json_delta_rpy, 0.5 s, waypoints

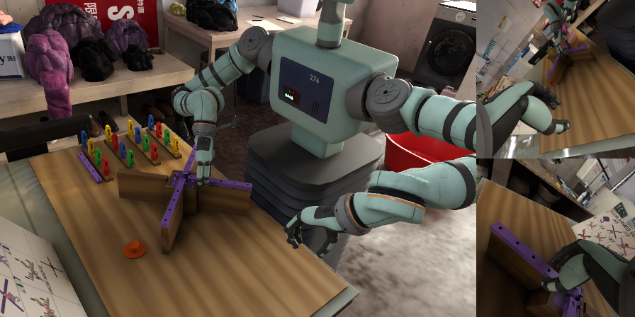R 378 -41 119, -5 5 -100, 71 70 0, 31, tips 13 17 105, 17 61 105, 3 61 105. L 417 337 227, 0 -1 -100, -34 94 0, 31, tips 12 -18 104, 18 -61 105, 4 -62 105. Base. Camera 831 577 703, -56 -62 -55, -78 62 9

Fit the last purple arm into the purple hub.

{"right": {"position": {"x": 26.2, "y": -37.4, "z": 41.7}, "rotation": {"roll": -0.5, "pitch": -0.4, "yaw": -5.5}, "grip": 0.31, "thumb": {"thumb_x": 0.0, "thumb_y": 4.7, "thumb_z": -0.5}, "index": {"index_x": 0.0, "index_y": -2.5, "index_z": -0.1}, "middle": {"middle_x": 0.0, "middle_y": -2.0, "middle_z": 0.0}}, "left": {"position": {"x": 0.1, "y": 0.1, "z": 0.0}, "thumb": {"thumb_x": 0.1, "thumb_y": 0.2, "thumb_z": 0.0}, "index": {"index_x": 0.0, "index_y": 0.7, "index_z": 0.0}, "middle": {"middle_x": 0.0, "middle_y": -0.1, "middle_z": 0.0}}}
